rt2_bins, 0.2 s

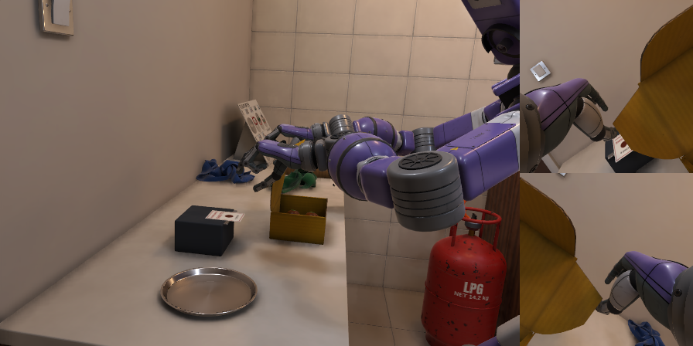R 705 -46 168, 58 27 -77, 70 32 64, 25, tips 15 19 125, 15 74 126, 6 43 74, -10 40 66. L 619 238 168, 64 9 -77, -76 -12 -64, 24, tips 15 -20 125, 15 -74 126, 6 -43 74, -10 -40 66. Base. Camera 176 1079 399, 43 -87 -22, -89 -45 5

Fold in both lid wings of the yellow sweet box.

0 117 131 127 128 128 128 189 128 128 128 128 128 128 128 128 128 128 128 128 121 119 127 128 128 128 191 128 128 128 128 128 128 128 128 128 128 128 128 128 128 128
